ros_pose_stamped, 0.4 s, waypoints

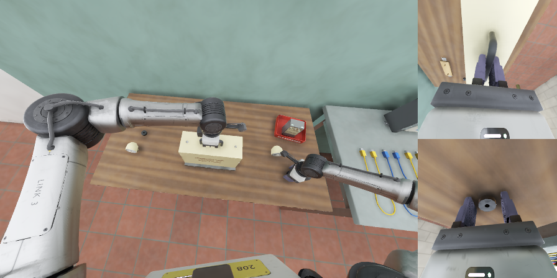R 298 -436 16, 0 0 -100, 68 -74 0, 50. L 430 -41 243, 0 0 -100, -98 22 0, 11. Base. Head -7 66. Camera 219 -7 738, 41 -5 -91, -11 -99 0
right_pose: {position: {x: 0.2978, y: -0.4365, z: 0.0155}, orientation: {x: -0.932, y: -0.363, z: 0.001, w: 0.001}}
right_gripper: {position: 0.0500}
left_pose: {position: {x: 0.4304, y: -0.0408, z: 0.2429}, orientation: {x: -0.624, y: 0.781, z: 0.000, w: 0.001}}
left_gripper: {position: 0.0111}
base: {forward: 0.0000, left: 0.0000, turn_left: 0.000}
head: {pan: -0.115, tilt: 1.151}

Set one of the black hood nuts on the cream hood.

right_pose: {position: {x: 0.2976, y: -0.4363, z: 0.0154}, orientation: {x: -0.932, y: -0.363, z: 0.001, w: 0.001}}
right_gripper: {position: 0.0100}
left_pose: {position: {x: 0.4304, y: -0.0408, z: 0.2419}, orientation: {x: -0.624, y: 0.781, z: 0.000, w: 0.001}}
left_gripper: {position: 0.0000}
base: {forward: 0.0000, left: -0.0001, turn_left: 0.000}
